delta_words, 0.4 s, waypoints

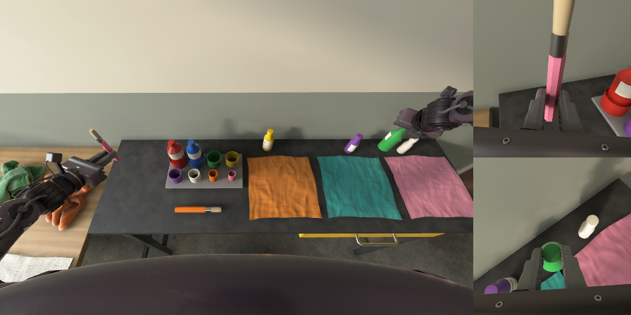R 579 549 467, 30 82 48, 85 0 -53, 22. L -422 574 379, 32 34 88, 94 0 -34, 15. Base. Head 0 57. Camera 1569, 0 84 54, 100 0 0

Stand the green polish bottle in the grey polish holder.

R left 114 up 19 near 41 ccw 15 close 6 L near 1 tipaway 0 close 6 B500500500 E500500
